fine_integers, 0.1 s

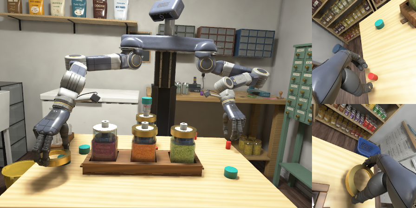R 662 -391 897, -1 0 -100, 95 -31 0, 83, tips 15 -4 125, 24 93 125, 6 94 125, -10 42 56, -22 42 51. L 396 258 885, -1 -1 -100, -97 -24 1, 40, tips 15 -19 124, 23 -74 126, 6 -75 125, -10 -40 66, -21 -39 59. Base. Camera 1277 -132 1187, -98 6 -19, 5 100 5
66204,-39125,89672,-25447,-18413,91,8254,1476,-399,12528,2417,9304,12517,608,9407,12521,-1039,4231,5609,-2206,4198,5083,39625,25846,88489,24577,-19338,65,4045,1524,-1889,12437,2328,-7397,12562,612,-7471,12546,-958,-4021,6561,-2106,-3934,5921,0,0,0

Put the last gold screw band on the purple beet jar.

65255,-37648,94093,-23921,-20351,101,6777,1594,2777,12665,2304,7431,12518,609,7833,12415,-1060,4252,5595,-2167,4198,5068,39631,25860,88453,24578,-19329,69,4053,1518,-1914,12436,2330,-7366,12563,615,-7492,12548,-960,-4021,6517,-2086,-3936,5935,-10,-4,-1
